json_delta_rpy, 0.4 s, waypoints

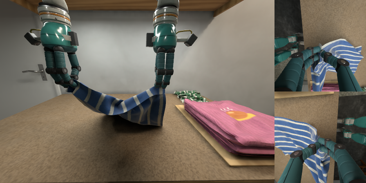R 477 -70 1032, 1 0 -100, -100 0 -1, 0, tips 0 -7 144, 12 2 147, -12 7 144. L 477 203 1035, 1 0 -100, 100 0 1, 0, tips 0 7 145, 12 -7 146, -12 -6 146. Base. Head 0 17. Camera 203 0 1091, 95 0 -30, 0 -100 0

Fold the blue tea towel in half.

{"right": {"position": {"x": -0.9, "y": 0.7, "z": 0.7}, "thumb": {"thumb_x": 0.0, "thumb_y": 11.7, "thumb_z": -5.9}, "index": {"index_x": 0.0, "index_y": -13.5, "index_z": -6.5}, "middle": {"middle_x": 0.0, "middle_y": -2.5, "middle_z": -1.1}}, "left": {"position": {"x": -1.0, "y": 0.6, "z": 0.9}, "rotation": {"roll": 0.0, "pitch": -0.1, "yaw": 0.0}, "thumb": {"thumb_x": 0.0, "thumb_y": -15.4, "thumb_z": -8.0}, "index": {"index_x": 0.0, "index_y": 10.5, "index_z": -4.3}, "middle": {"middle_x": 0.0, "middle_y": 11.9, "middle_z": -5.3}}, "head": {"pan": -0.1, "tilt": 0.1}}
